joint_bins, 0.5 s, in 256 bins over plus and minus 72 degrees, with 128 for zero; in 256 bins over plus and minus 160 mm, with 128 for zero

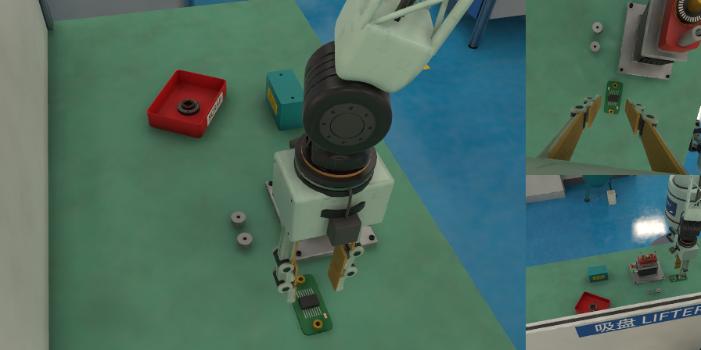R joints -54 42 120 -1 18 -110, 411 529 73, 0 -1 -100, -25 -97 1, 62. Torso joints 166. Base. Camera 102 818 732, 58 -36 -73, -50 -87 3

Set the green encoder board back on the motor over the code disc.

128 130 128 128 126 128 89 128 128 128 128
